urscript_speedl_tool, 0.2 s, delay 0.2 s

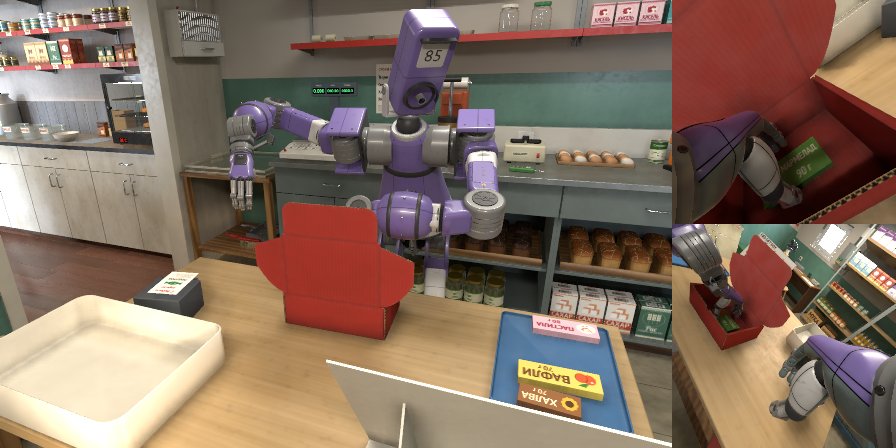R -255 358 1164, -2 100 -1, 7 -1 -100, 37, tips 15 21 125, 21 73 125, 4 73 125, -13 73 121. L 2 542 935, 0 100 0, 34 0 94, 65, tips 15 -7 124, 21 -87 126, 3 -87 125, -13 -87 121. Base. Camera 580, -1 34 94, 100 3 0

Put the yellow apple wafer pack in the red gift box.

speedl(in_tool([0.000, 0.000, 0.000, 0.00, 0.00, 0.00]), a=5) # right
rq_move(157) # right
set_thumb([0.000, 0.000, 0.000]) # right
set_index([0.000, 0.000, 0.000]) # right
set_middle([0.000, 0.000, 0.000]) # right
set_ring([0.000, 0.000, 0.000]) # right
speedl(in_tool([-0.158, 0.018, -0.188, 0.00, 0.00, 0.00]), a=5) # left
rq_move(80) # left
set_thumb([0.000, 0.000, 0.000]) # left
set_index([0.000, 0.000, 0.000]) # left
set_middle([0.000, 0.000, 0.000]) # left
set_ring([0.000, 0.000, 0.000]) # left
set_base([0.000, 0.000, 0.00])
